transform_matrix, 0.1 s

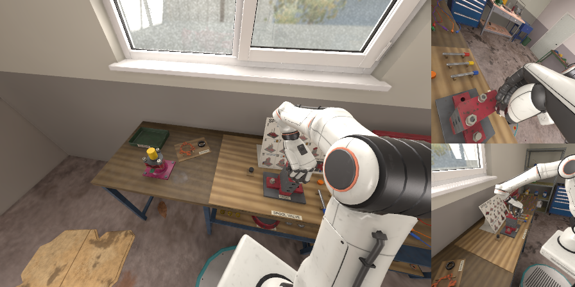R 511 111 217, -2 -5 -100, -49 -87 5, 5, tips 23 54 175, 34 79 177, 9 83 177, -14 57 90, -30 57 80. Base. Camera 7 204 807, 56 40 -73, 58 -82 0
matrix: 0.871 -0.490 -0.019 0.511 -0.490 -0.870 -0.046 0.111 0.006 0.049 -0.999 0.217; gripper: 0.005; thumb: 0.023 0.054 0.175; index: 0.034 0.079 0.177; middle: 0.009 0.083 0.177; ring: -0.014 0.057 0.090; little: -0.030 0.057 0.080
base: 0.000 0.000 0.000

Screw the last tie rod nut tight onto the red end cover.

matrix: 0.849 -0.527 -0.022 0.510 -0.528 -0.848 -0.046 0.109 0.006 0.051 -0.999 0.215; gripper: 0.000; thumb: 0.025 0.085 0.162; index: 0.031 0.066 0.172; middle: 0.008 0.067 0.170; ring: -0.014 0.057 0.086; little: -0.029 0.058 0.077
